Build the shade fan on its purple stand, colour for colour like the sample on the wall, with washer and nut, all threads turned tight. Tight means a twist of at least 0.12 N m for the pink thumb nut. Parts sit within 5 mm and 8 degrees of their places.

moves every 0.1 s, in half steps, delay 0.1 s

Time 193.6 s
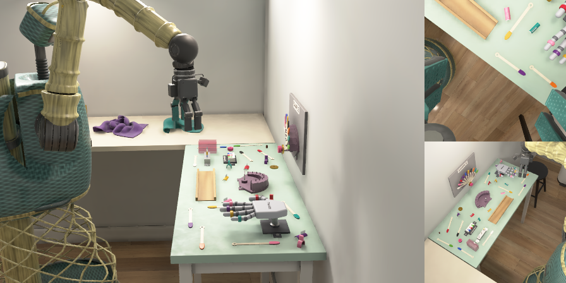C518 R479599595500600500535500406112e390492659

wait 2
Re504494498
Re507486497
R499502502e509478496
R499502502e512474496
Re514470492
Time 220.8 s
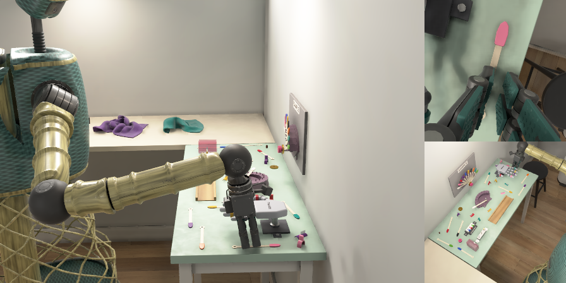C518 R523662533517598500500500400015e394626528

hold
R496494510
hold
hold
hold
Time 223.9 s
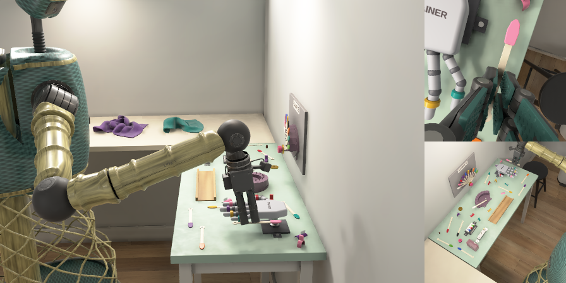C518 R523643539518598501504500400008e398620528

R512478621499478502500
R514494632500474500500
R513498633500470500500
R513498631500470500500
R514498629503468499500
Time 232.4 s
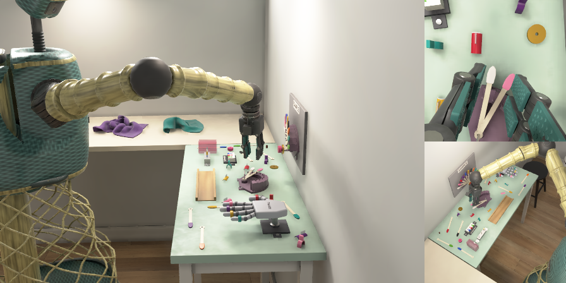C518 R539647672505599516595500468036e463556578

R528498617501440498500e563502599
R528500617501440498500e560506601
R529502615500444500500e555510605
R530504611501450498500e550516605
R527508604501456498500e543520598
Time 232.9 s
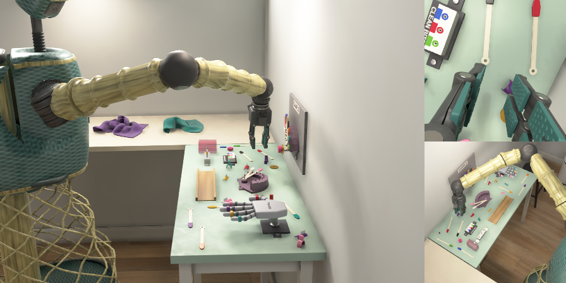C518 R547647703496599516598501521036e479558606

R519514578501468498500
R511522542501484498500
R503520514
R502510501
hold
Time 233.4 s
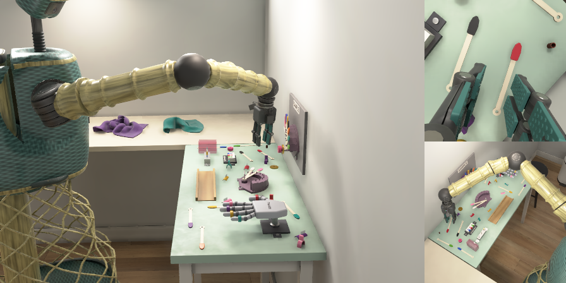C518 R551652717493598516592500540036e484561617

R499498502500500500500
hold
hold
hold
R498500499
hold
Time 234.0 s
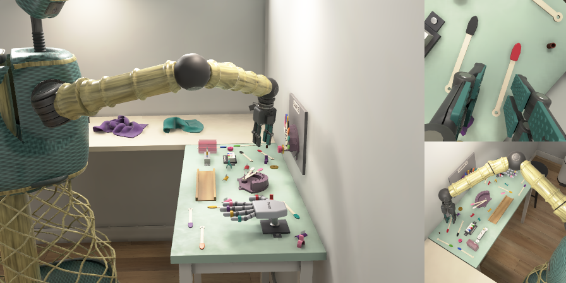C518 R551652718493598516592500540036e484561617

R501500498
R500500500
hold
hold
R500480496
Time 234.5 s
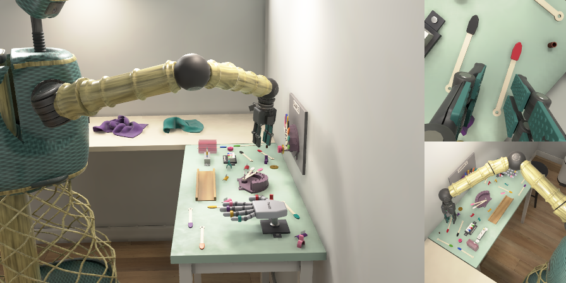C518 R551652717493598516592500540036e484561617

R504470490
R505490489
R504522490
R503526495
R501510498500502500500
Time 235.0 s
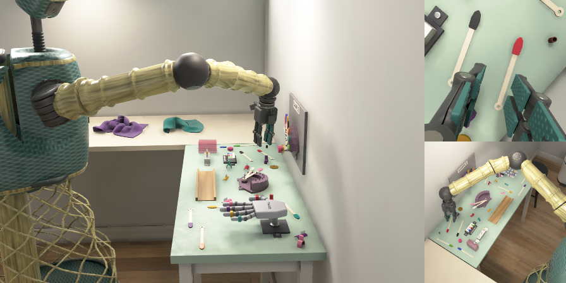C518 R552652715493598516592500540036e484561616

hold
R497496501
hold
hold
R497482505e500498500
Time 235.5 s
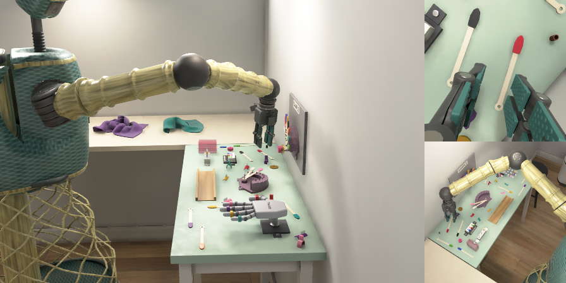C518 R552652715493598516592500539036e483561616

R495470511e499492502
R494490513e501498506
R494520513e505510510
R497524508
hold
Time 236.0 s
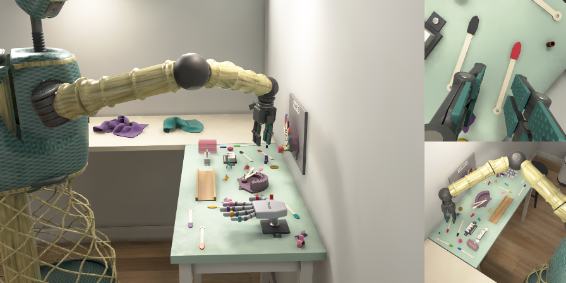C518 R551652717493598516592500539036e484562617

R497498501
hold
hold
hold
R503482495
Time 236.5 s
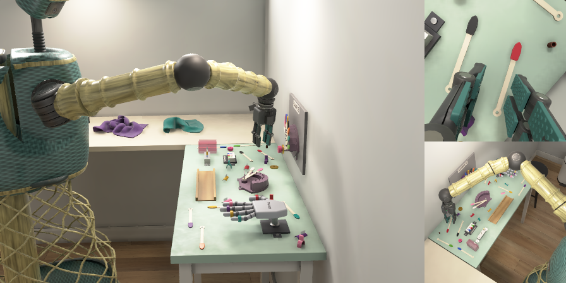C518 R551652717493598516592500539036e484562617

R504468490
R505490489
R504522490
R503526495
hold
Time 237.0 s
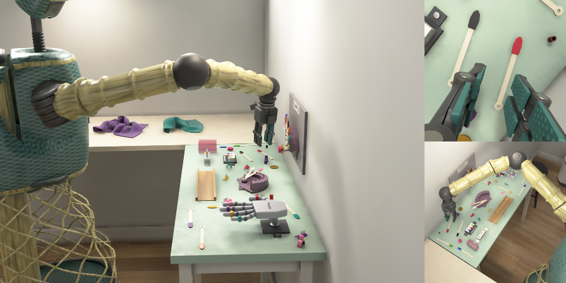C518 R552652715493598516592500539036e484562616

R497498501
R497498501
R500498500
R500482500
R499470502
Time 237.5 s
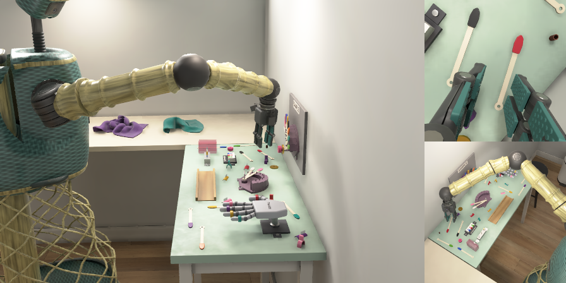C518 R552651715493598516592500539036e483561616

R498490503e501502498
R498522503
R500528500
hold
hold
